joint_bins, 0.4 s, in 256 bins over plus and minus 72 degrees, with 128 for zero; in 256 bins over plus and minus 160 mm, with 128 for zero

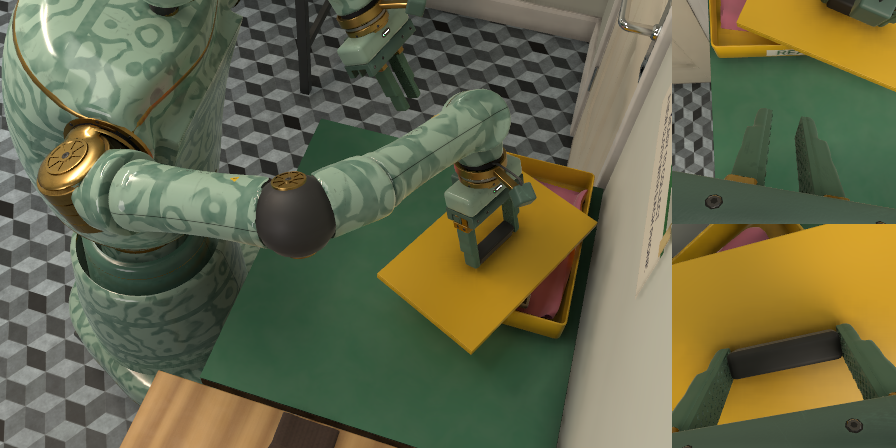R joints 128 13 -111 79 -116 96 -116, 648 -92 92, 28 -18 -94, -49 -87 2, 79. L joints 151 29 -104 127 -112 80 -122, 483 50 201, 53 -17 -83, -33 -94 -1, 20. Torso joints 163. Camera 602 -764 1041, -15 55 -82, 97 26 0

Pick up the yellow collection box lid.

120 115 131 104 134 115 88 161 128 128 128 128 128 128 128 47 128
